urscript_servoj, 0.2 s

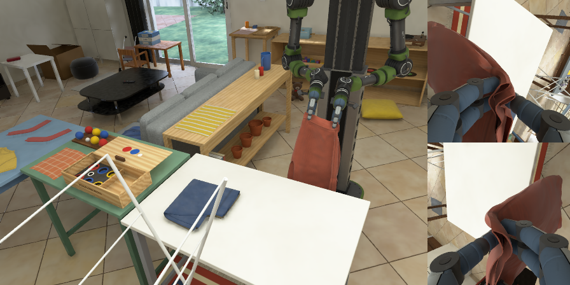R joints -44 -18 116 -59 -40 -126, 464 -12 1098, 62 4 -79, -76 -22 -61, 0, tips 0 -5 145, 12 10 148, -12 11 148. L joints -36 -24 115 -78 -45 -93, 464 108 1076, 67 3 -74, 72 19 67, 0, tips 0 7 145, 12 -8 147, -12 -7 148. Torso joints 843. Base. Camera 1862 410 1852, -69 -50 -52, -54 84 -9
servoj([-0.7683, -0.3066, 2.0289, -1.0303, -0.6948, -2.2000]) # right
rq_move(255) # right
set_thumb([0.000, -0.005, 0.145]) # right
set_index([0.012, 0.010, 0.148]) # right
set_middle([-0.012, 0.011, 0.148]) # right
servoj([-0.6307, -0.4186, 2.0027, -1.3628, -0.7869, -1.6233]) # left
rq_move(255) # left
set_thumb([0.000, 0.007, 0.145]) # left
set_index([0.012, -0.008, 0.147]) # left
set_middle([-0.012, -0.007, 0.148]) # left
set_torso([0.843])
set_base([0.000, 0.000, 0.0000])

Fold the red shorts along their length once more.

servoj([-0.7668, -0.2974, 1.8130, -1.2790, -0.6076, -1.8903]) # right
set_thumb([0.000, 0.026, 0.125]) # right
set_index([0.012, -0.017, 0.133]) # right
set_middle([-0.012, -0.015, 0.134]) # right
servoj([-0.6302, -0.3802, 1.7639, -1.5692, -0.7664, -1.3378]) # left
set_thumb([0.000, -0.022, 0.126]) # left
set_index([0.012, 0.017, 0.134]) # left
set_middle([-0.012, 0.020, 0.132]) # left
